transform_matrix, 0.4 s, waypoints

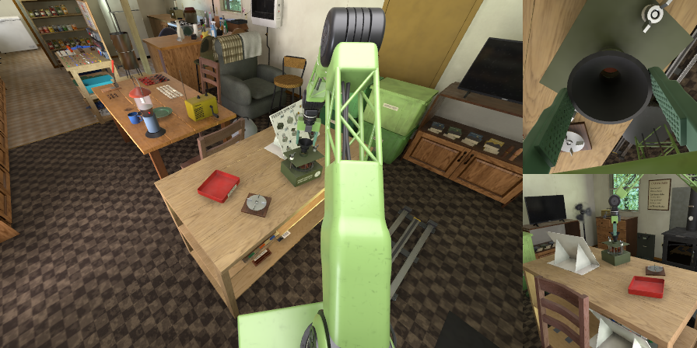R 930 -184 235, 0 0 -100, -31 -95 0, 78. Base. Head -8 43. Camera 22 183 892, 72 -10 -68, -14 -99 0
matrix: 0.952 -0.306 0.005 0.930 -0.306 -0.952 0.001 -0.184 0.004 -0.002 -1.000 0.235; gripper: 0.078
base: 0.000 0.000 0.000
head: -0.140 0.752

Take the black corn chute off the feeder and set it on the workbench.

matrix: 0.953 -0.302 0.005 0.937 -0.302 -0.953 0.001 -0.175 0.004 -0.002 -1.000 0.254; gripper: 0.072
head: -0.142 0.751
